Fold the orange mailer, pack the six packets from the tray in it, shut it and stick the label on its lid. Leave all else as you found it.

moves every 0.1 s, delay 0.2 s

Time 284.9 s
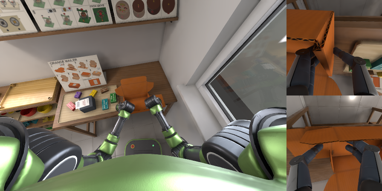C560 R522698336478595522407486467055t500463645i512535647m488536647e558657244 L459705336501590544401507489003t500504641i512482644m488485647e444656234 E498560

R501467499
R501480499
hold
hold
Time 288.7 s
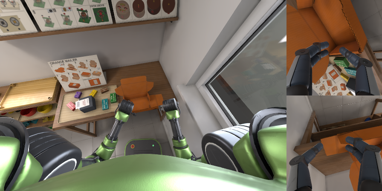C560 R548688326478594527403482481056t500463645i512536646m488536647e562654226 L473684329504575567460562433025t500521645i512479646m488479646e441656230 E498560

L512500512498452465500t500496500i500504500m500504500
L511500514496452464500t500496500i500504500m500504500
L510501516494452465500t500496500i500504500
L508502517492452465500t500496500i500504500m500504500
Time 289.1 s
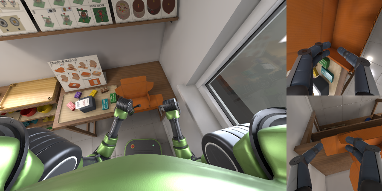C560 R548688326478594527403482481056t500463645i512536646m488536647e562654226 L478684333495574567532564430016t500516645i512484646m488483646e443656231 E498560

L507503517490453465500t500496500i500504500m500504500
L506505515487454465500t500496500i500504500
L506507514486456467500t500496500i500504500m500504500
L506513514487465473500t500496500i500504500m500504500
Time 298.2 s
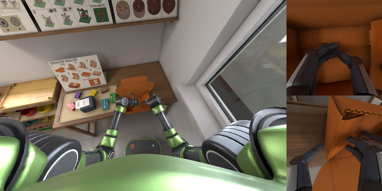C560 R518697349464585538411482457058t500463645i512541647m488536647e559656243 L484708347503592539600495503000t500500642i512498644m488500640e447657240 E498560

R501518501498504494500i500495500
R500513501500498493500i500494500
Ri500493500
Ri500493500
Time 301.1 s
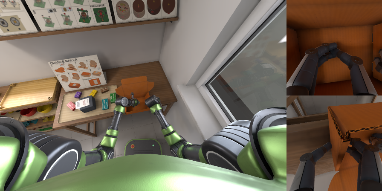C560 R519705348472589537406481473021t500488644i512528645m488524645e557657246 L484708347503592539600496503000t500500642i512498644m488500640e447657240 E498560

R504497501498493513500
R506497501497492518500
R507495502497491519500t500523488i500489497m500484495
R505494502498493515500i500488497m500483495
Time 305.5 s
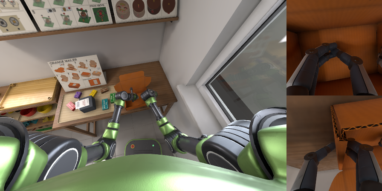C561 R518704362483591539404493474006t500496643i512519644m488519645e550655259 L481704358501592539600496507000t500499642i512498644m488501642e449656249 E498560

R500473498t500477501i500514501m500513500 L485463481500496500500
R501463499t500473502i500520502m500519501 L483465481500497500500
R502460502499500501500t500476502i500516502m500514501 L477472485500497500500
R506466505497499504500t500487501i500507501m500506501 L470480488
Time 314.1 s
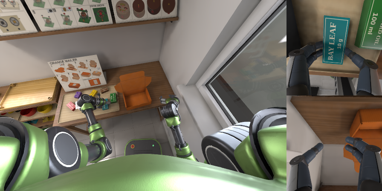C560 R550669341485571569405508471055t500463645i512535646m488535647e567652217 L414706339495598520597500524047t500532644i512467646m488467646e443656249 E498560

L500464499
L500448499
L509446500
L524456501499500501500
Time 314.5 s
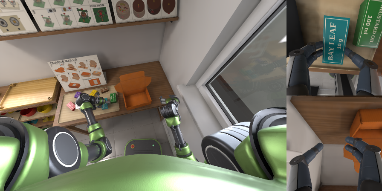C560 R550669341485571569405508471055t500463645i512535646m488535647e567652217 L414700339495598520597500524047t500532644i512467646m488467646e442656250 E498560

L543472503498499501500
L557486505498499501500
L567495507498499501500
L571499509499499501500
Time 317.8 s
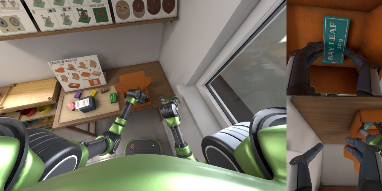C560 R549669341485571569405508471055t500463645i512535646m488535647e566652217 L499706354494598520596500528047t500532644i512467646m488467646e454655258 E498560

Lt500481495i500518496m500518496
Lt500493499i500506499m500506499
L500499499t500501500i500499500m500499500
Lt500502500i500498500m500498500
Lt500502500i500497500m500497500
Lt500503500i500497500m500497500
Li500497500m500497500
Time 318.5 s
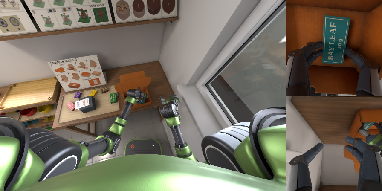C560 R549669341485571569405508471055t500463645i512535646m488535647e566652217 L499706354494598520596501528053t500535644i512465646m488465646e454655258 E498560

Lt500502500i500498500m500498500
L499498499t500502500
L499491499
L500480499t500502500
L500461500t500502501
L498447499
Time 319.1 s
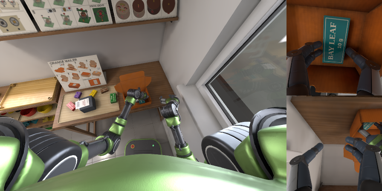C560 R549669341485571569405508471055t500463645i512535646m488535647e566652217 L499705354494598520596500528059t500538644i512462646m488462646e454655258 E498560

L487446497
L473456494500501500500
L452473489
R499499499 L434488486
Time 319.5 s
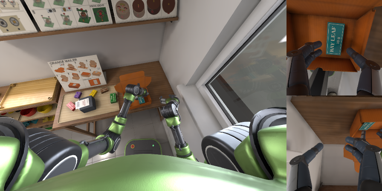C560 R549669341485571569405508471055t500463645i512535646m488535647e566652217 L498689354494598520596500528061t500540645i512462646m488462646e454654259 E498560

L424497484499501500500
L422499483
L422500483500502500500
L422500485
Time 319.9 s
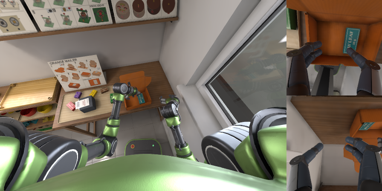C560 R549669341485571569405508471055t500463645i512535646m488535647e566652217 L477683350495598520596500527061t500540645i512462646m488462646e449656253 E498560

L425500493500501501500
L430501503499501501500
L441507518
L453514528500501501500
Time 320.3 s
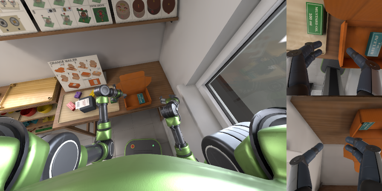C560 R549669341485571569405508471055t500463645i512535646m488535647e566652217 L449682345496598521597499525061t500540645i512462646m488462646e446656249 E498560

L470525526500501501500
L483531517
L493524507
hold
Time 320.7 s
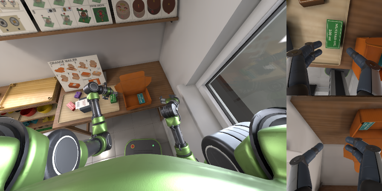C560 R550669341485571569405508471055t500463645i512535646m488535647e567652217 L431687353496598520597499523061t500540645i512462646m488462646e442655258 E498560

L500502500
hold
hold
L501512499t500501500i500499500m500499500
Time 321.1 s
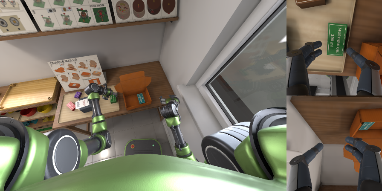C560 R549669341485571569405508471055t500463645i512535646m488535647e567652217 L429694355496598520597500523061t500540645i512462646m488462646e441655259 E498560

L502523498
L502529497
L501525498
L500516499
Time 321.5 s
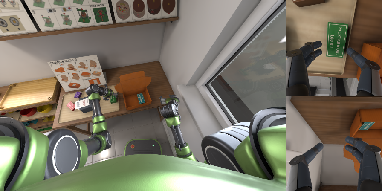C560 R549669341485571569405508471055t500463645i512535646m488535647e567652217 L430698355495598520597500523062t500540645i512461646m488461646e442655259 E498560

hold
hold
hold
Lt500492500i500508500m500508500
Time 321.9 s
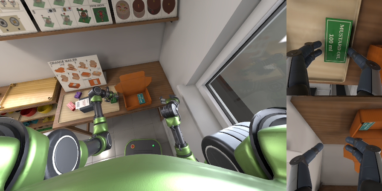C560 R549669341485571569405508471055t500463645i512535646m488535647e567652217 L430704355495598520597500523062t500541645i512461646m488461646e442655258 E498560

L501501499t500488500i500512500m500512500
Lt500495500i500507500m500507500
L500501499t500496499i500502500
Lt500485496i500510498m500511498
L500498499t500474492i500518496m500519496
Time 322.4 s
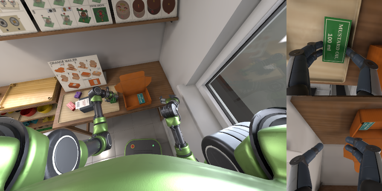C560 R549669341485571569405508471055t500463645i512535646m488535647e567652217 L430705355495598520597500523052t500536645i512467646m488466647e442655258 E498560

L500484499i500518495m500519495
L500467500t500472491i500523494m500524494
L500448500t500473492
L503440497
L514451484
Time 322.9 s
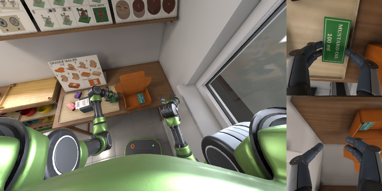C560 R549669341485571569405508471055t500463645i512535646m488535647e567652217 L430700355495598520597500523049t500533644i512467646m488467646e442655258 E498560

L528470471500499500500
L544488468
L556495476500499500500
L565498491500499500500
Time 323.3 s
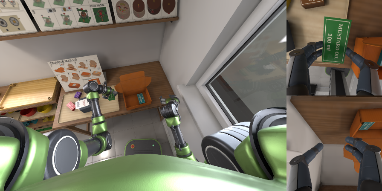C561 R550669341485571569405508471055t500463645i512535646m488535647e567652217 L434683350495598520597500524049t500533644i512467646m488467646e443655256 E498560

L571499504
L573500511500499500500
L574500513500499499500
L574499513
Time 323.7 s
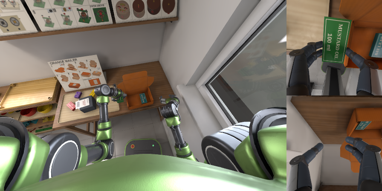C560 R549669341485571569405508471055t500463645i512535646m488535647e567652218 L456682346494598520597501525049t500533644i512467646m488467646e447656250 E498560

L574498513501499499500
L574498513
L570499513501499499500
L548499509
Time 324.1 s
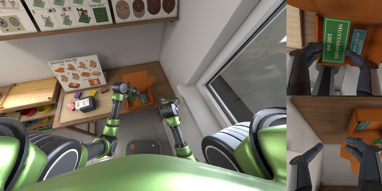C560 R549669341485571569405508471055t500463645i512535646m488535647e567652217 L483682350494598519596501526049t500533644i512467646m488467646e451655255 E498560

L523499504
hold
hold
hold
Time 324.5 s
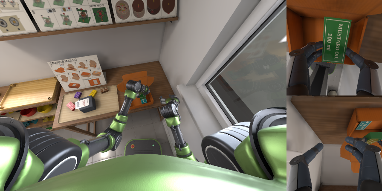C560 R549669341485571569405508471055t500463645i512535646m488535647e566652217 L501682354494598520596501527049t500533644i512467646m488467646e456654262 E498560

hold
hold
L507515500500501500500
L512531500500502500500
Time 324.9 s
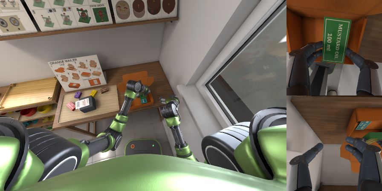C560 R549669341485571569405508471055t500463645i512535646m488535647e567652217 L502682354494598520596500527049t500533644i512467646m488467646e456654262 E498560

L511541499500502500500
L506539499
L501531499
L500522499
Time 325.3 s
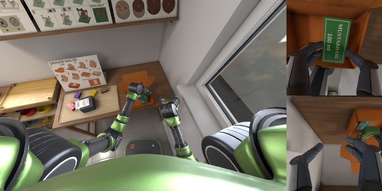C560 R549669341485571569405508471055t500463645i512535646m488535647e566652217 L505691354495598520597500526049t500533644i512467646m488467646e456654262 E498560

L499512499
hold
hold
hold
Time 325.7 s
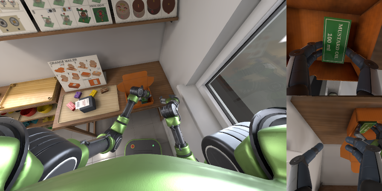C560 R549669341485571569405508471055t500463645i512535646m488535647e566652217 L505700354495598520597500525049t500533644i512467646m488467646e456654261 E498560

Lt500486498i500512498m500512498
Lt500499500i500501500m500501500
Lt500501500i500499500m500499500
L500499499t500502500i500497500m500497500
Lt500502500i500497500m500497500
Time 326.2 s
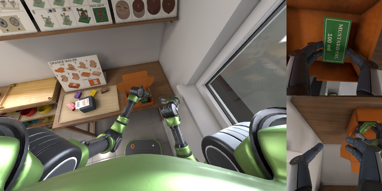C560 R549669341485571569405508471055t500463645i512535646m488535647e566652217 L505700355495598520597500525051t500535645i512467646m488466646e456654261 E498560

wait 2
Li500499500
L499495499t500501500i500499500m500499500
L499487499
L499474499
L498459499
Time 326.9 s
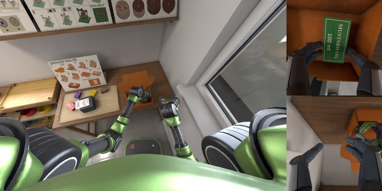C560 R549669341485571569405508471055t500463645i512535646m488535647e566652217 L505700354495598520597500525056t500537645i512464646m488463646e456654260 E498560

L486456497499498500500
L465464493497493499500
L445479490495488499500
L432490488494485498500
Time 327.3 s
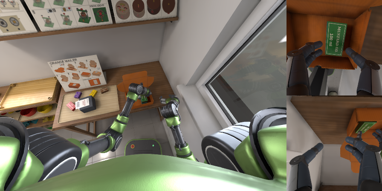C560 R549669341485571569405508471055t500463645i512535646m488535647e566652217 L504688354495598520597500526057t500538645i512463646m488463646e456654262 E498560

L426496487494484498500t500501501
L423499486493484498500
L422500486493484497500
L422500487494483497500
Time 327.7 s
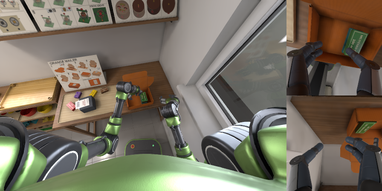C560 R549669341485571569405508471055t500463645i512535646m488535647e566652217 L482682351495599513591499541058t500538645i512463646m488463646e451655256 E498560

L423500488494483497500
L425500491494483497500
L425500499495484497500
L426500510495484496500
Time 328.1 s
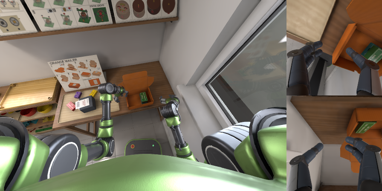C560 R549669341485571569405508471055t500463645i512535646m488535647e566652217 L454683346498600504581499559059t500539646i512463646m488463646e446656252 E498560

L426500521495484496500
L428500530495483496500
L429499535496483496500
L430499537496484495500
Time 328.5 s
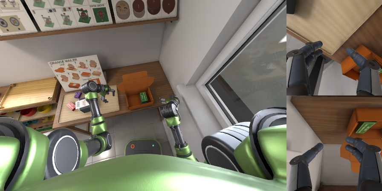C560 R549669341485571569405508471055t500463645i512535646m488535647e567652218 L427683348504600498567499574059t500539646i512463646m488463646e441654260 E498560

L430498536497484495500
L431499536497484495500
L435503534498484495500
L443510530498485495500
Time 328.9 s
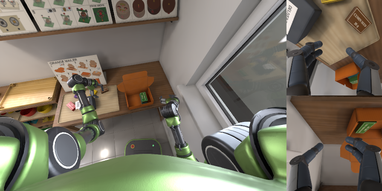C560 R550669341485571569405508471055t500463645i512535646m488535647e567652217 L402683361512599493550500586059t500539646i512463646m488463646e428647276 E498560

L457520523499488497500
L473530515500493499500
L487529507
L495518502
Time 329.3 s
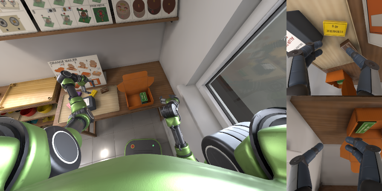C561 R550669340485571569405508471055t500463645i512535646m488535647e567652217 L381686372520598492534500594059t500539646i512463646m488463646e414636289 E498560

hold
hold
hold
hold
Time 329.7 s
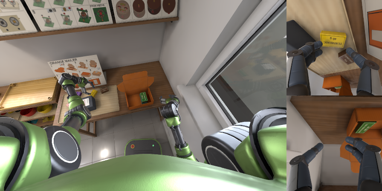C560 R550669340485571569405508471055t500463645i512535646m488535647e567652217 L377694374520598493531500595059t500539646i512463646m488463646e411633291 E498560

hold
L502499500
hold
hold
hold
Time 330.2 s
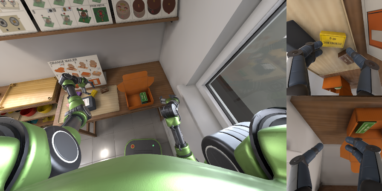C560 R550669340485571569405508471055t500463645i512535646m488535647e567652217 L378694374520598493531500595059t500539646i512463646m488463646e411633291 E498560

L502509498t500504500i500495500m500496500
L502520498t500512500i500487500m500487500
L502527497t500513500i500486500m500486500
L501526498
L501518499i500495500
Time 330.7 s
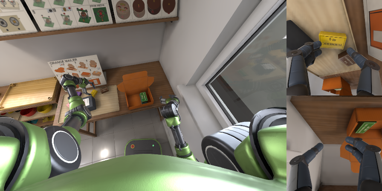C560 R550669340485571569405508471055t500463645i512535646m488535647e567652217 L378698374520598493531500595067t500543646i512459646m488459647e411633291 E498560

hold
L501501499
hold
hold
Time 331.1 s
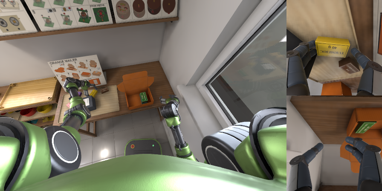C560 R550669340485571569405508471055t500463645i512535646m488535647e567652217 L378705374520598493531500595086t500552646i512449646m488449646e411632292 E498560

hold
L501500499t500497500i500504500m500505500
Lt500489500i500512500m500512500
L501500499t500489500i500512500m500512500
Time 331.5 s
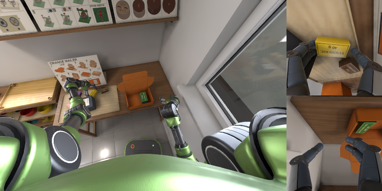C560 R550669340485571569405508471055t500463645i512535646m488535647e567652217 L378705374520598493531500595086t500552646i512449647m488449646e411632292 E498560

Lt500498500i500502500m500503500
L501500499t500489499i500508500m500508500
L500498499t500477496i500517498m500517498
L500488499t500470494i500523497m500523497
L499477500t500472494
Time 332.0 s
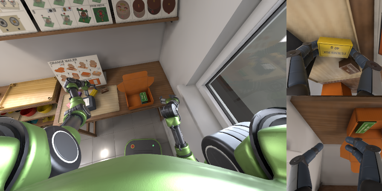C560 R550669340485571569405508471055t500463645i512535646m488535647e567652217 L378705374520598493531500595071t500544646i512457647m488457647e411632292 E498560

L492476500t500471494i500525496m500526496
L484482501t500472494m500525496
L481489501t500473494i500524496
L485490501
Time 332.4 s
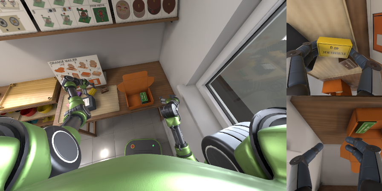C560 R550669340485571569405508471055t500463645i512535646m488535647e567652217 L376699374520598494531500595069t500543645i512457647m488457647e411633292 E498560

L490474501t500474495m500524497
L497455499501502501500i500523496
L512452494503514508500i500523497m500523497
L527463487506528516500
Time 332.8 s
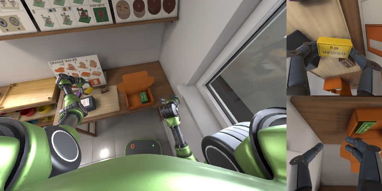C561 R550669340485571569405508471055t500463645i512535646m488535647e567652217 L371693375520598494532500595069t500543645i512457647m488457647e407629293 E498560

L539478481508542523500
L545485478510549527500
L548490476511553528500
L548491476511555527500t500475496i500522497
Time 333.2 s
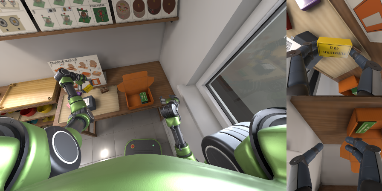C560 R550669340485571569405508471055t500463645i512535646m488535647e567652217 L379681371497600499563503577069t500543645i512457647m488457647e415637288 E498560

L547492475510556527500
L545494475509556527500
L544497476509556527500
L544499476509556526500
